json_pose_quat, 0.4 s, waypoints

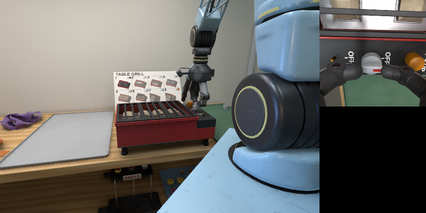R 368 -319 160, 2 -2 -100, 75 -67 3, 26, tips 0 -27 158, 30 99 175, 0 22 160, -30 96 176. Base. Camera 66 360 372, 57 -76 -30, -80 -60 0
{"arm": {"position": [0.368, -0.319, 0.160], "rotation": [0.015, 0.913, 0.409, 0.005], "gripper": 0.026, "thumb": [0.000, -0.027, 0.158], "index": [0.030, 0.099, 0.175], "middle": [0.000, 0.022, 0.160], "ring": [-0.030, 0.096, 0.176]}, "base": [0.000, 0.000, 0.000]}

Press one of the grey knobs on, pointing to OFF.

{"arm": {"position": [0.368, -0.319, 0.153], "gripper": 0.011, "thumb": [0.000, -0.003, 0.144], "middle": [0.000, -0.014, 0.135]}}
